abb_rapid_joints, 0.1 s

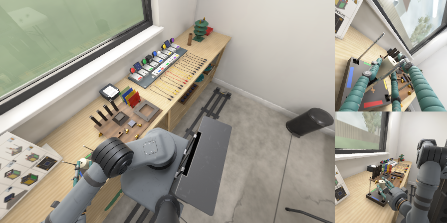R joints -42 -36 94 80 -90 115 -132, 437 213 117, 64 -76 1, 0 1 100, 56. Torso joints 822. Base. Camera -31 107 841, 23 -48 -85, -90 -43 0
MoveAbsJ [-42.3,-35.8,94.3,80.3,-90.1,114.8,-132.4], vmax, fine, tool0;
g_MoveTo 56.5;
Set_torso [822.0];
Set_base [0.0,0.0,0.0];

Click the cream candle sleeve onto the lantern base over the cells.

MoveAbsJ [-42.3,-35.8,94.8,79.9,-90.3,114.9,-132.0], vmax, fine, tool0;
g_MoveTo 17.3;
Set_base [0.1,0.0,0.0];
